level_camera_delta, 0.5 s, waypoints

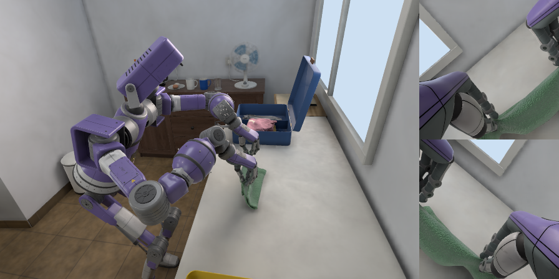R 94 581 713, 5 100 -1, 100 -5 -6, 1, tips 16 35 125, 22 51 126, 1 51 125, -12 47 122. L 129 577 871, 5 100 -1, -93 5 36, 0, tips 14 -38 125, 22 -52 126, 3 -51 125, -12 -47 122. Base. Camera 690, -4 49 87, 100 7 0

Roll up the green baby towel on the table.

R474447506499500496499t504539479i497476488m503490494 L474452506498500497500t506462480i496524488m502510495r500500500 B500500500
